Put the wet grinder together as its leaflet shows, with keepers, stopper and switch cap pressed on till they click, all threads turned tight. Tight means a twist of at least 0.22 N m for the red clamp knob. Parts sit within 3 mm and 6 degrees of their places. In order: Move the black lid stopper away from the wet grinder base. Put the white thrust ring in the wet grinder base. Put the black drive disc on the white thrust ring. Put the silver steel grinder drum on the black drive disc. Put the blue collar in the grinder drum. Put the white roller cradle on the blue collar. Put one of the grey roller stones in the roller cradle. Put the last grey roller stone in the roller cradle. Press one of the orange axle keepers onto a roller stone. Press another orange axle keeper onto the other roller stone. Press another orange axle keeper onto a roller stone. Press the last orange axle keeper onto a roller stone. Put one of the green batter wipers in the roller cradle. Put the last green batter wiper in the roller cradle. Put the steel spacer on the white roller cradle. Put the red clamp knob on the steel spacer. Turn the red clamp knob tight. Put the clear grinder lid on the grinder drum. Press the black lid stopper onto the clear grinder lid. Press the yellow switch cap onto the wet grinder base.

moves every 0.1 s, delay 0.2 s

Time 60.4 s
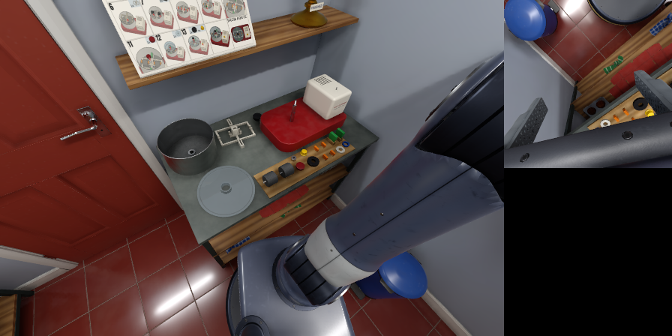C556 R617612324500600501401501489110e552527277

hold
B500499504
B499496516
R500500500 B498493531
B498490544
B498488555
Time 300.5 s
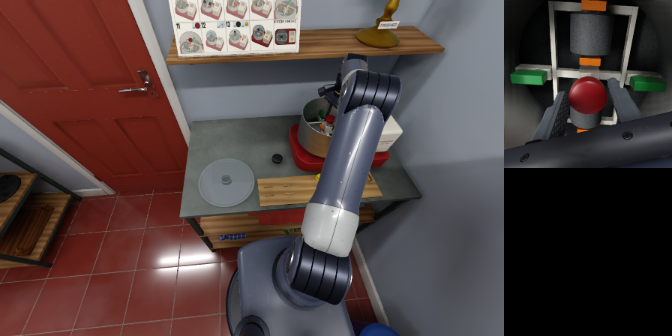C556 R585643410500600499431500572049e559562333

R500499499501446501500
R500499499500446500500
R500499499500447500500
R499499499500446501500
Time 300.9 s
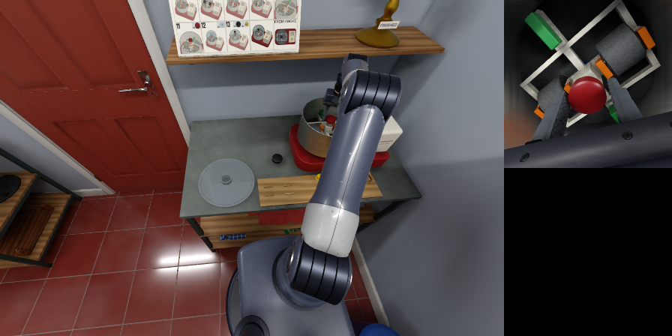C556 R585643410499600500400499509049e559562333

R500499499500447501500
R500499499501446501500
R500499498501446501500
R500499498500447500500
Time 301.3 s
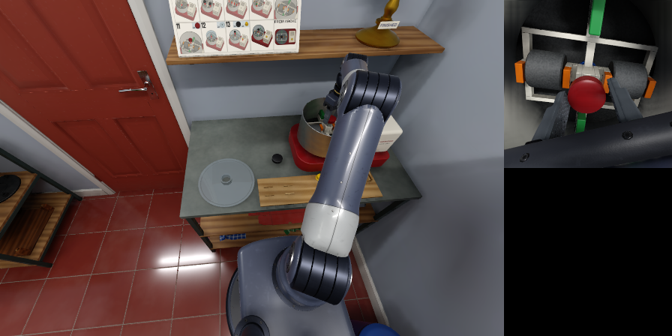C556 R585643410499600499426499433049e559562333

R500500499500447500500
R499500500501446501500
R500499499501446501500
R500498498500446500500
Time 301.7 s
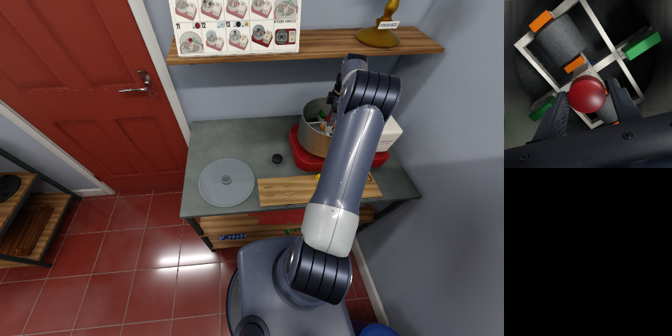C556 R585643410499600499498499400049e559562333

R500499499500447500500
R500499500501458501500
R500499499501470501500
R500499498500484500500
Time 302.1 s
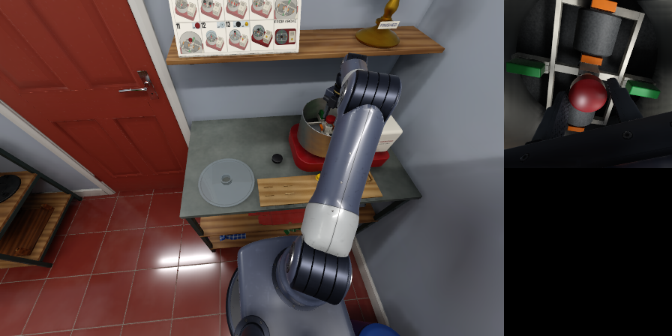C556 R585643410500600499570500429049e559562333

R500499499500495500500
hold
R500499499500500500481
hold
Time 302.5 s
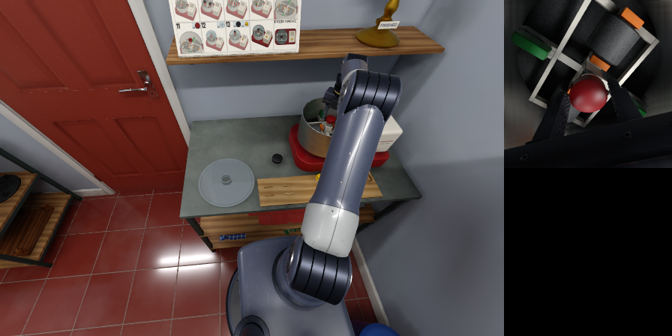C556 R585643410499600500583500445049e559562333

hold
hold
hold
hold
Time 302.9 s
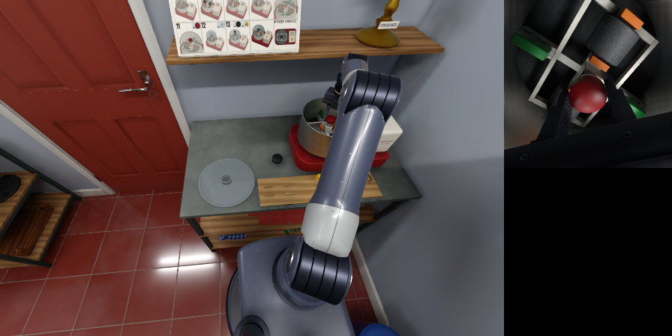C556 R585643410500600499583500445041e559562333

R499500499500512500500
R499500499500525500500
R499500499500538499500
R499500499500549499500
R499500499500554499500
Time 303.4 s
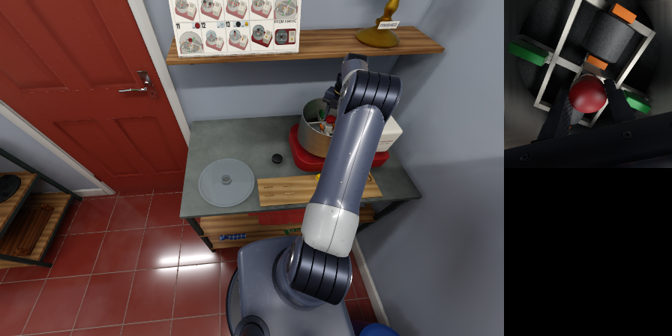C556 R585643410499600499567500426041e559562333

R499500499499554499500
R499500499499554499500
R499500498499554499500
R499500498499554499500
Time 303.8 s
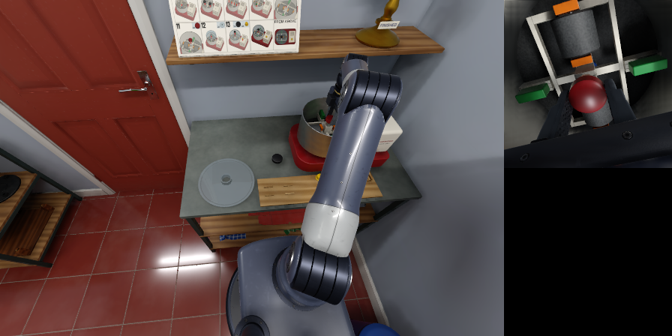C556 R585643410499600500482500402041e559562333

R499500498499554500500
R499500498499554500500
R499500498499554499500
R499500498499554500500
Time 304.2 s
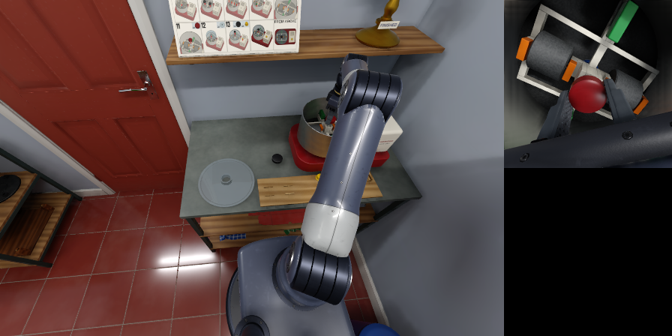C556 R585643410500600500416500446041e559562333

R499500498499555500500
R499500498499555499500
R499500498499555499500
R499500498499555499500
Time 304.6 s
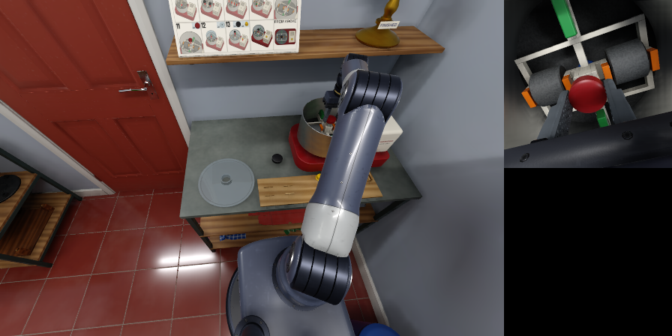C556 R585643410499600500403499524041e559562333

R499500498499554499500
R498500498499554499500
R498500498498555499500
R498500498498554499500
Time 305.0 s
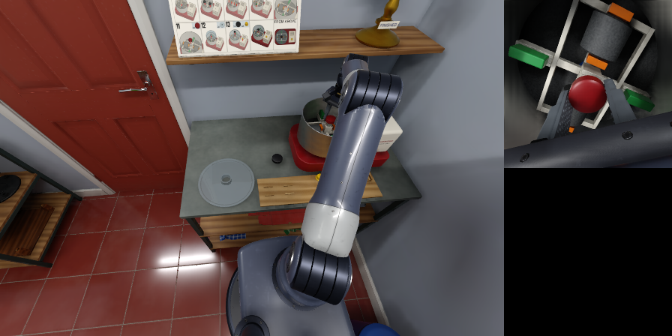C556 R585643410499600501444499583041e559562333

R498500498498555499500
R498500498498555500500
R498500498498555500500
R498500499499553500500
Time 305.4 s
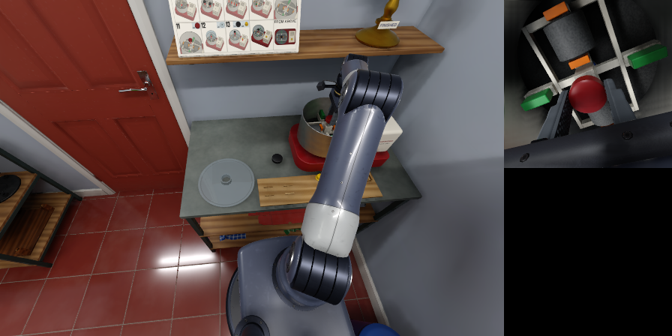C556 R585643410500600501523499597041e558562333

R498500499499553500500
R498500499499555500500
R498500499499552500500
R498500499499543500500
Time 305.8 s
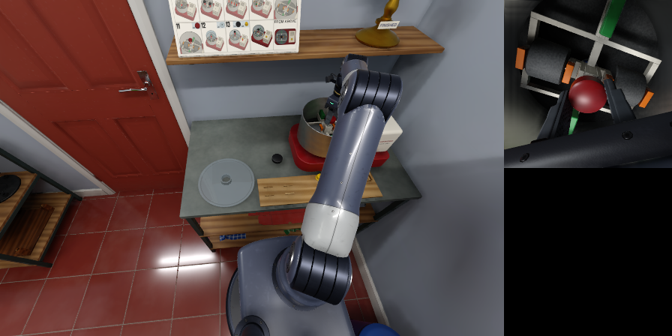C556 R585643410500600500591500541041e558562333

R499500499500531500500
R499500499500517500500
R499500499500506500500
hold
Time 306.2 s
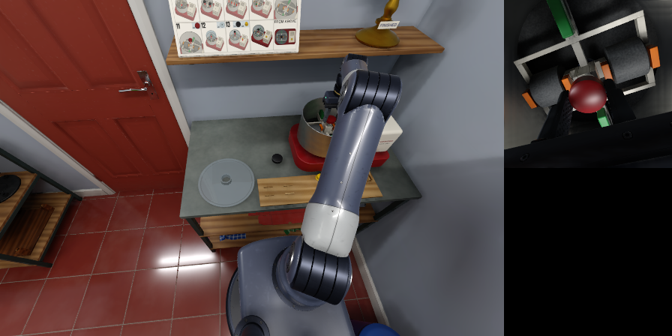C556 R585643410500600500600500495041e559562333

hold
R499500499500500500510
R499500499500500500508
hold
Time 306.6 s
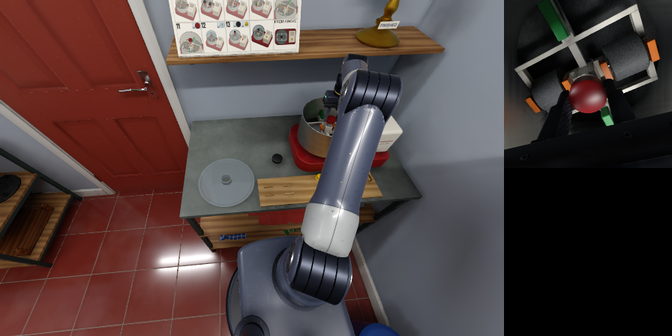C556 R585643410500600500600500493041e559562333

R500499499
R500499499500494500500
R500499499500483500500
R500499499500469501500
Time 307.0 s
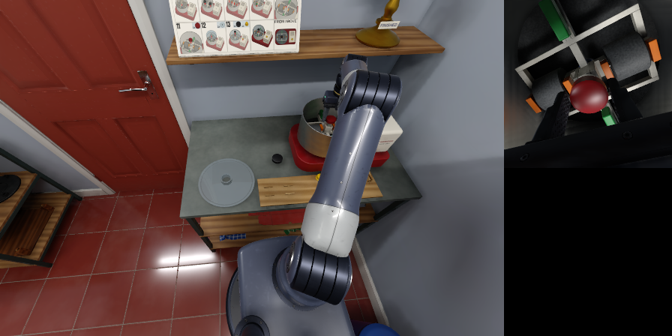C556 R585644410500600500600500500049e559562333

R500499499500456501500
R500499499500449501500
R500499499501447501500
R500499499501447501500
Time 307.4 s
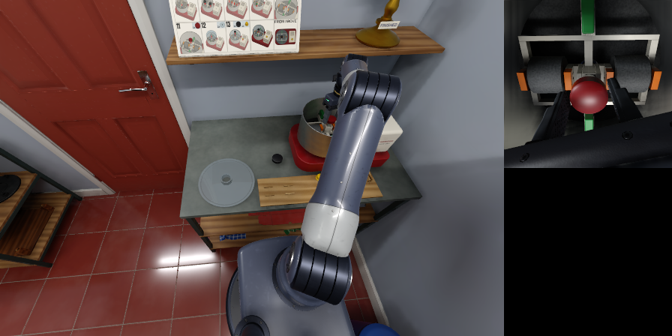C556 R585644410499600499577501563049e559563333

R500499498500447500500
R500499499500446500500
R500499499500446501500
R500499499500447501500
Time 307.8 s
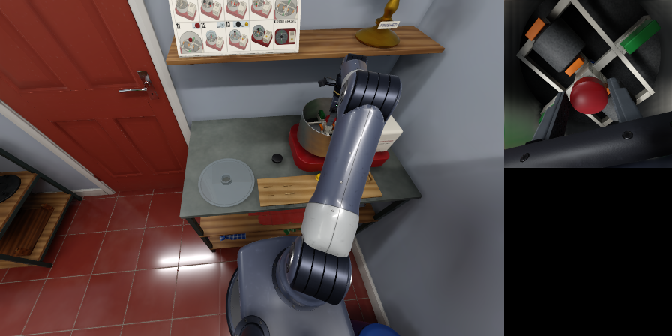C556 R585644410500600499516501599049e559562333

R500499499501447501500
R500499499501447501500
R500499499500446501500
R500499499500446500500
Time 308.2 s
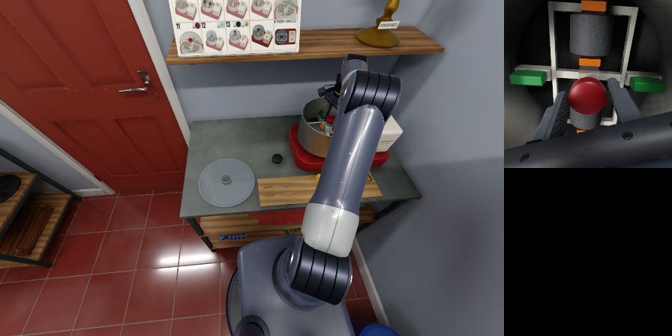C556 R585643410499600500431500572049e559562333

R500499499500447500500
R499499498500447501500
R500500499500446501500
R500499499501445501500
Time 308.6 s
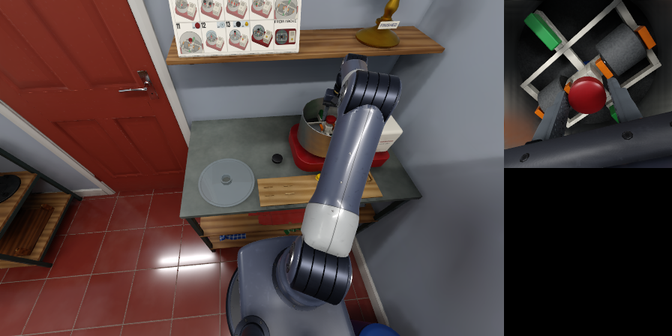C556 R585643410500600499401500510049e559562333

R500499499501446501500
R500499499500447500500
R500499499500447500500
R500499499500446501500
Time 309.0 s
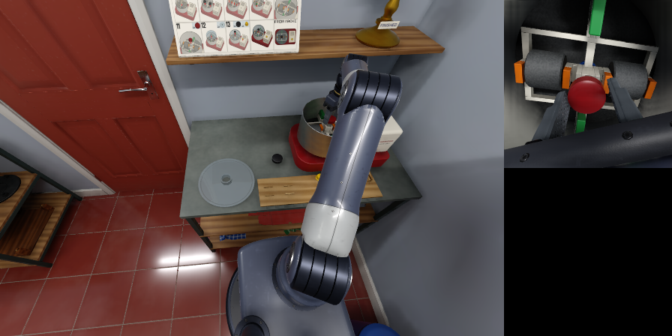C556 R585644410500600499425499433049e559562333

R500499498501447501500
R500499499501447501500
R500499499500446500500
R500500499500446500500
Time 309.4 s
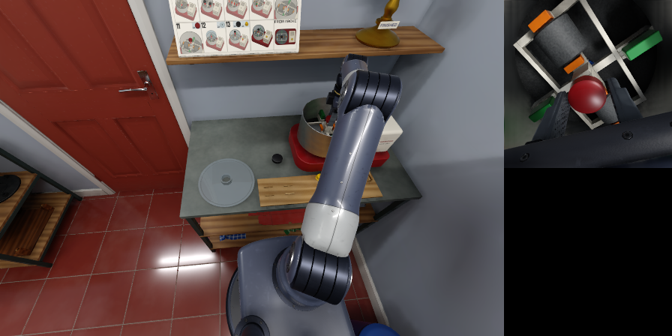C556 R585643410499600500498500400049e559562333

R499499499501447501500
R500499499501452501500
R500499499500463500500
R500499499500476500500
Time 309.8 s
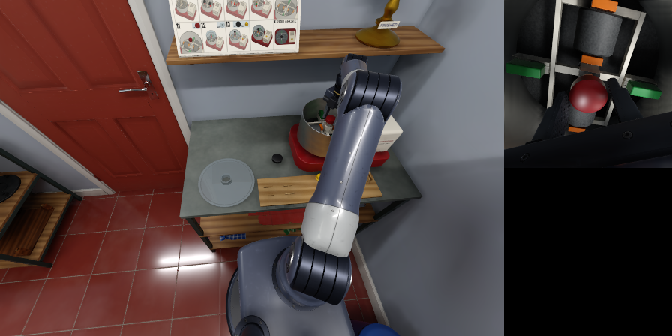C556 R585644410499600500569500428049e559562333

R500499499500490500500
hold
hold
R500499499500500500481
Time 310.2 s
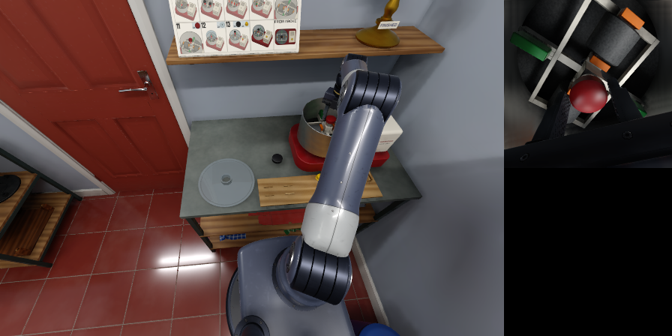C556 R585644410500600499583500444049e559562333

hold
hold
R499499499
hold
hold
